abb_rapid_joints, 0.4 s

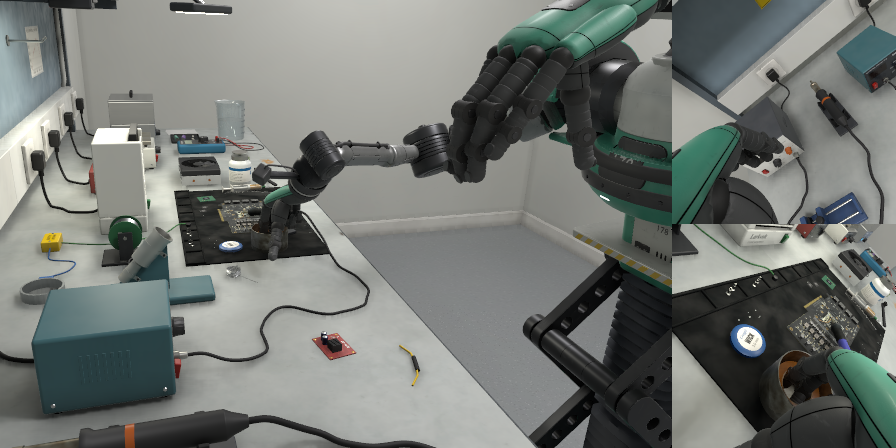R joints 57 38 -50 86 20 -107 98, 577 -314 872, 2 -2 -100, 31 -95 2, 96, tips 72 -30 100, 21 92 127, 4 75 126, -10 40 66, -22 39 59. L joints 102 64 -62 108 77 -93 40, 506 270 1172, 0 0 -100, -100 0 0, 96, tips 15 12 123, 21 -106 124, 4 -106 125, -13 -107 122, -28 -104 102. Torso joints 249. Camera 784 639 1268, -30 -89 -34, -95 30 4
T_ROB_R: MoveAbsJ [57.2,37.7,-50.0,86.4,19.9,-107.4,98.2], vmax, fine, tool0;
T_ROB_R: g_MoveTo 96.0;
T_ROB_R: Set_thumb [71.9,-29.7,99.7];
T_ROB_R: Set_index [21.4,91.6,127.0];
T_ROB_R: Set_middle [3.5,75.5,125.6];
T_ROB_R: Set_ring [-9.8,40.3,66.3];
T_ROB_R: Set_little [-21.6,39.4,59.1];
T_ROB_L: MoveAbsJ [101.9,64.3,-61.5,107.9,77.1,-93.3,39.8], vmax, fine, tool0;
T_ROB_L: g_MoveTo 96.0;
T_ROB_L: Set_thumb [15.1,12.0,123.1];
T_ROB_L: Set_index [21.1,-105.7,124.2];
T_ROB_L: Set_middle [4.0,-106.2,125.3];
T_ROB_L: Set_ring [-12.5,-106.9,121.5];
T_ROB_L: Set_little [-28.1,-104.4,102.2];
Set_torso [249.2];

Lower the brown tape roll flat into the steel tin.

T_ROB_R: MoveAbsJ [57.5,37.9,-50.8,86.2,20.3,-107.1,98.8], vmax, fine, tool0;
T_ROB_R: Set_thumb [71.8,-30.2,99.4];
T_ROB_R: Set_index [21.8,93.1,127.0];
T_ROB_R: Set_middle [3.6,74.9,125.6];
T_ROB_R: Set_ring [-9.9,40.3,66.4];
T_ROB_R: Set_little [-21.4,39.3,58.3];
